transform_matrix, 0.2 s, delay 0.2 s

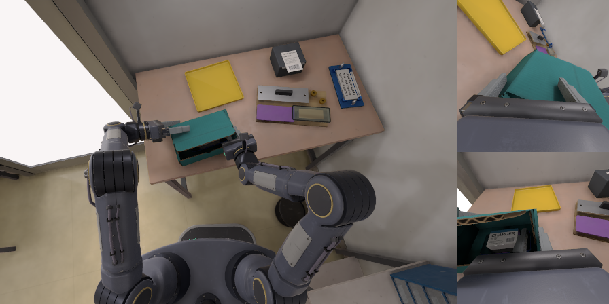R 557 -92 92, 84 26 -47, 29 -96 -2, 22. L 582 93 96, 28 -90 -34, -53 -44 73, 110. Base. Camera 215 -73 891, 31 -1 -95, -3 -100 0
right matrix: 0.450 0.290 0.845 0.557 0.121 -0.957 0.263 -0.092 0.885 -0.016 -0.465 0.092; gripper: 0.022
left matrix: 0.804 -0.527 0.276 0.582 0.021 -0.439 -0.898 0.093 0.594 0.728 -0.342 0.096; gripper: 0.110
base: 0.000 0.000 0.000

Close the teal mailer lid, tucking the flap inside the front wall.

right matrix: 0.448 0.290 0.846 0.542 0.129 -0.957 0.260 -0.097 0.885 -0.008 -0.466 0.102
left matrix: 0.804 -0.528 0.276 0.582 0.019 -0.440 -0.898 0.093 0.595 0.727 -0.343 0.095
